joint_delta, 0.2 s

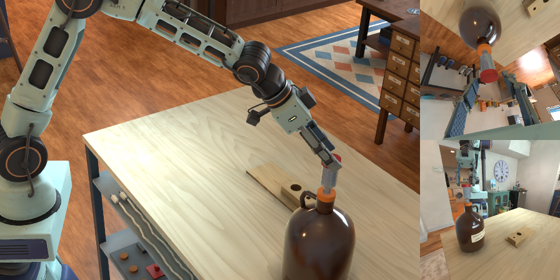R joints -27 24 -35 97 32 26 -25, 692 0 374, 63 0 -77, 0 100 -1, 60. Torso joints 420. Camera 376 -1097 1138, 5 83 -55, 100 -4 2

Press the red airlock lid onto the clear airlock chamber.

R495491496507495500503525
